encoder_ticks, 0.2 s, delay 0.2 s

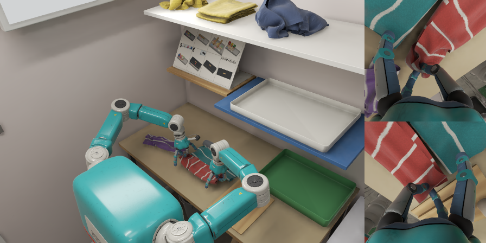R joints 95 35 -81 89 -86 73 -16, 492 -32 56, 5 15 -99, 0 -99 -15, 0, tips 0 2 120, 76 0 122, 0 16 121, -76 0 122. L joints 94 61 -87 104 -80 68 -29, 488 191 57, 5 -16 -99, 1 -99 16, 1, tips 0 -7 120, 76 0 122, 0 -21 121, -75 0 121. Torso joints 305. Base. Camera -256 -722 1153, 51 62 -59, 73 -68 -8
3135,2441,1124,3062,1074,2883,1864,0,0,2,120,76,0,122,0,16,121,-76,0,122,3115,2738,1056,3226,1134,2817,1716,1,0,-7,120,76,0,122,0,-21,121,-75,0,121,305,0,0,2048

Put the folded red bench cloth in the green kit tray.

3129,2497,1153,3137,1055,2837,1895,0,0,13,112,76,0,122,0,-2,111,-76,0,122,3103,2799,1094,3269,1156,2773,1703,0,0,-17,112,76,0,121,0,-3,113,-75,0,122,305,0,0,2048
